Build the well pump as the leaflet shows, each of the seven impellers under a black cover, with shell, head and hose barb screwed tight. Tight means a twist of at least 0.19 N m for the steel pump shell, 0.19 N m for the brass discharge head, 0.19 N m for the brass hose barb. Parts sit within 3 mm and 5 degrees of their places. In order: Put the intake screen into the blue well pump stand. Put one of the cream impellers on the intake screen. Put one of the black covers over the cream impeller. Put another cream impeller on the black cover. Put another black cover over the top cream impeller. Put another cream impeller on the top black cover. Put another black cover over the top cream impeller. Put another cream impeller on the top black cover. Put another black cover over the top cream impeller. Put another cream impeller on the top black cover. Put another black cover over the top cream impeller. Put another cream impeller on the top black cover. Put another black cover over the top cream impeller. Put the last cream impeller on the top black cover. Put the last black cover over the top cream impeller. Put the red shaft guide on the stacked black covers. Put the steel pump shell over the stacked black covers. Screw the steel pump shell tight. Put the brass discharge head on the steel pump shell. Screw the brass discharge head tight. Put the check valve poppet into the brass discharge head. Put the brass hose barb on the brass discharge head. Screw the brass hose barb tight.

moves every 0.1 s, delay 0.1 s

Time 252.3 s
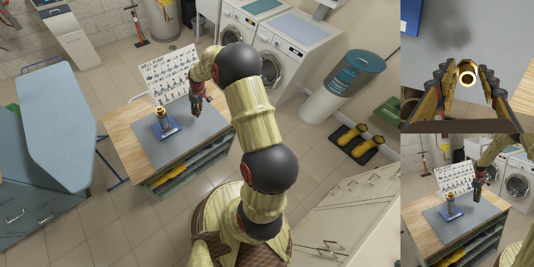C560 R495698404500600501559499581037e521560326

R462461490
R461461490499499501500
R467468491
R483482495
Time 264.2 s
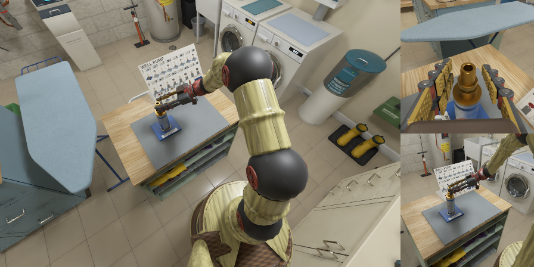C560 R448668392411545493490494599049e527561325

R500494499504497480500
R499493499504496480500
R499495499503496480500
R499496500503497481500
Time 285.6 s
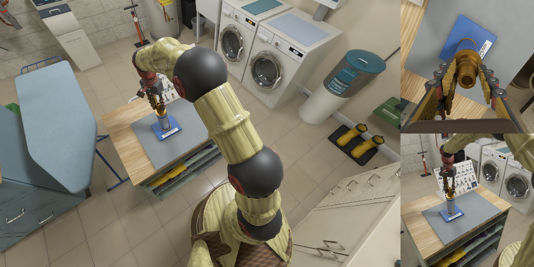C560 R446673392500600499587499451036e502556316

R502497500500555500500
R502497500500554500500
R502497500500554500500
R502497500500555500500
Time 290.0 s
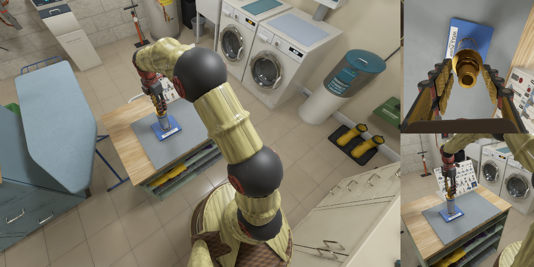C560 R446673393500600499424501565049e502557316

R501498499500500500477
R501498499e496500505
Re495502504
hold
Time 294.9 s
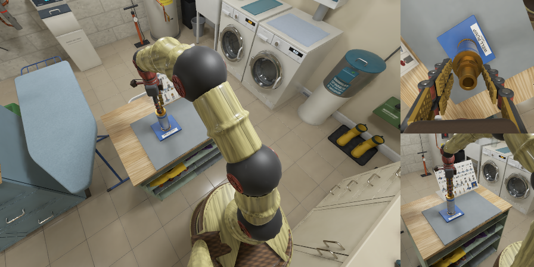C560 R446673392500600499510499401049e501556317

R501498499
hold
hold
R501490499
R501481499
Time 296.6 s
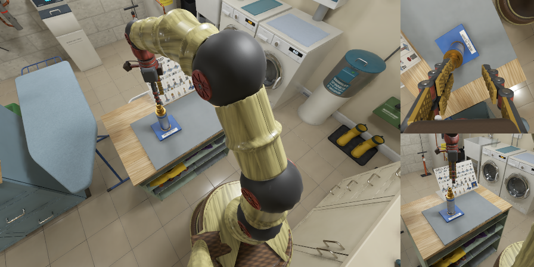C560 R452643383500600499510499401049e512541302

hold
hold
R502498498
hold
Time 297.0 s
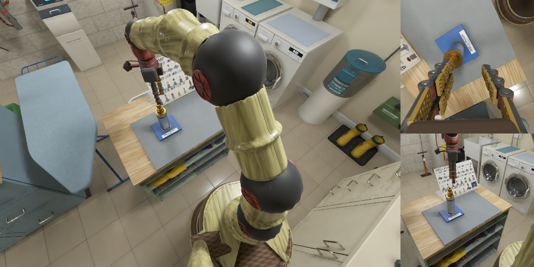C560 R453643382500600499510499401049e512541302

hold
hold
hold
hold
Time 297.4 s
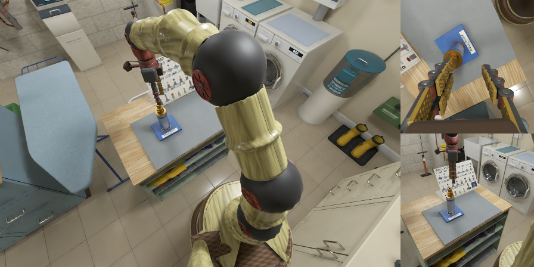C560 R453643382500600499510499401049e512541302

hold
hold
hold
hold
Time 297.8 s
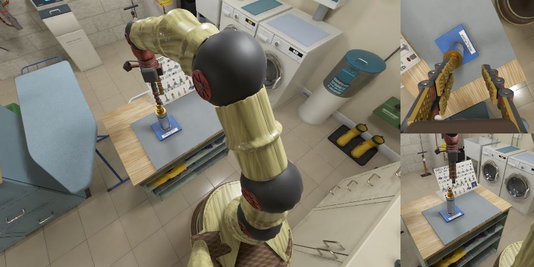C560 R453643382500600499510499401049e512541302

done
